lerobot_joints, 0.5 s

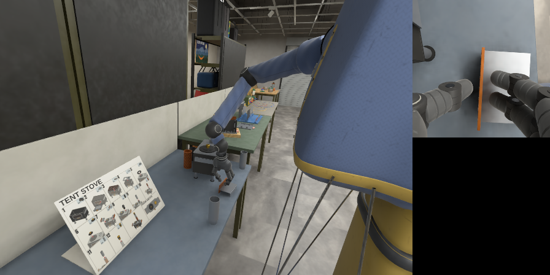R joints 75 42 -125 110 -67 -31 -17, 521 -353 64, -2 -28 -96, -100 6 0, 21, tips 0 -22 176, 15 21 178, -15 21 178. Torso joints 897. Base. Camera 182 664 721, 39 -85 -34, -90 -43 5
{"j1.pos": 75.2, "j2.pos": 42.5, "j3.pos": -125.2, "j4.pos": 109.8, "j5.pos": -66.6, "j6.pos": -30.6, "j7.pos": -16.6, "grip.pos": 14, "thumb_x.pos": 0.0, "thumb_y.pos": -22.4, "thumb_z.pos": 176.1, "index_x.pos": 15.2, "index_y.pos": 21.1, "index_z.pos": 178.2, "middle_x.pos": -15.2, "middle_y.pos": 21.4, "middle_z.pos": 178.0, "t1.pos": 897.3, "forward.pos": 0.0, "left.pos": 0.0, "turn_left.pos": 0.0}

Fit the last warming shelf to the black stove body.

{"j1.pos": 74.5, "j2.pos": 42.4, "j3.pos": -125.2, "j4.pos": 109.1, "j5.pos": -65.6, "j6.pos": -31.1, "j7.pos": -17.3, "grip.pos": 14, "thumb_x.pos": 0.0, "thumb_y.pos": -22.6, "thumb_z.pos": 175.9, "index_x.pos": 15.2, "index_y.pos": 21.3, "index_z.pos": 178.2, "middle_x.pos": -15.2, "middle_y.pos": 21.1, "middle_z.pos": 178.1, "t1.pos": 897.3, "forward.pos": 0.1, "left.pos": 0.0, "turn_left.pos": 0.0}
